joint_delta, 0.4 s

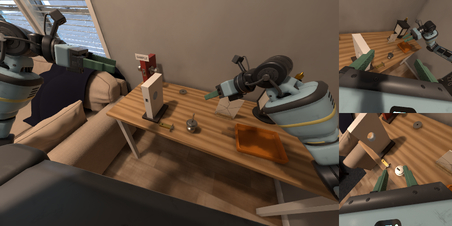R joints 81 26 -45 99 -113 82 13, 568 -63 284, 38 55 -74, 72 -68 -14, 41. L joints 56 61 -1 112 -69 74 -9, 461 294 422, 46 -80 -39, -80 -56 21, 110. Torso joints 474. Base. Camera 143 18 577, 68 17 -71, 24 -97 0

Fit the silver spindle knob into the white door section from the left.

R500500500500500499499500 L502499498499499501500500 B491490515
